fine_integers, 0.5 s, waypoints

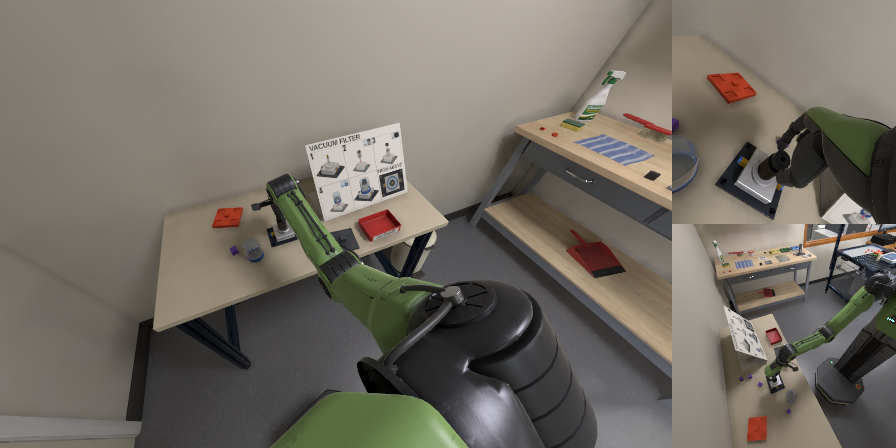R 687 -243 952, 0 0 -100, 97 -22 0, 15, tips 7 26 125, 22 69 126, 6 44 70, -10 42 61. Head -38 48. Camera 112 -49 1544, 53 -41 -74, -62 -79 0
68739,-24251,95221,24568,19549,18,1547,691,2576,12456,2234,6855,12564,624,4390,6973,-1019,4227,6092,-6636,8382

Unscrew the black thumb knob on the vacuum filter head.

68755,-24226,95250,24566,19556,26,0,1368,4137,12061,1701,5265,12164,622,4390,6983,-1017,4226,6101,-6609,8382
